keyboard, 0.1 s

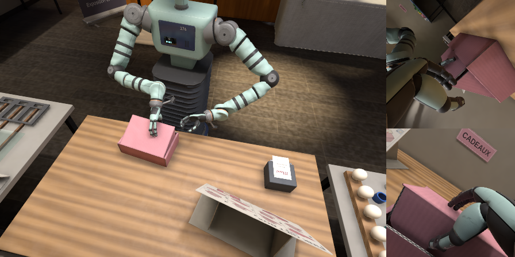R -144 796 619, 14 91 -38, -30 -33 -90, 67, tips 13 -2 104, 18 76 106, 3 80 105. L -6 787 625, -55 9 -83, 83 0 -56, 24, tips 12 -21 104, 18 -57 105, 3 -58 105. Base. Camera 1689, 3 78 62, 100 -4 0

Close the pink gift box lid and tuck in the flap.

R> x14
